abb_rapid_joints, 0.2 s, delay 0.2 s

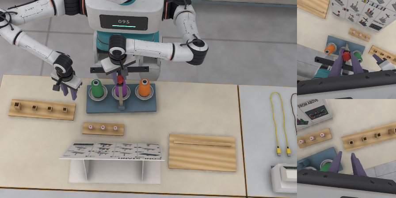R joints 113 58 -120 128 -91 75 -87, 373 -244 129, 8 -4 -100, -43 -90 0, 36. L joints 110 12 -80 96 -69 101 -62, 369 -6 314, 0 0 -100, 50 -87 0, 30. Torso joints 356. Base. Camera 1084 93 1677, -42 2 -91, -4 100 4
T_ROB_R: MoveAbsJ [113.5,57.6,-119.6,128.2,-91.2,75.2,-86.5], vmax, fine, tool0;
T_ROB_R: g_MoveTo 35.6;
T_ROB_L: MoveAbsJ [109.6,12.1,-80.1,96.0,-69.2,101.1,-62.4], vmax, fine, tool0;
T_ROB_L: g_MoveTo 30.2;
Set_torso [355.7];
Set_base [0.0,0.0,0.0];

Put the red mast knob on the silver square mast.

T_ROB_R: MoveAbsJ [113.6,57.6,-119.6,128.2,-91.1,75.3,-86.6], vmax, fine, tool0;
T_ROB_L: MoveAbsJ [110.3,11.9,-80.9,95.8,-68.7,100.7,-112.7], vmax, fine, tool0;
T_ROB_L: g_MoveTo 24.4;
Set_base [-0.1,0.0,0.0];
